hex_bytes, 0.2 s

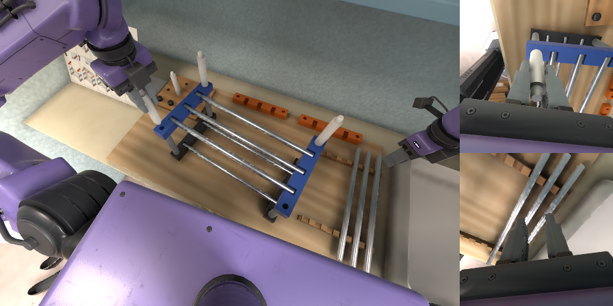R 461 460 206, 0 100 0, 96 0 28, 27. L -197 333 297, 0 100 0, 62 0 78, 21. Base. Head 20 64. Camera 634, 0 90 44, 100 0 0

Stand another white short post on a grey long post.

800800800800800800B677E97FC8408047F681AFFF800800800800800
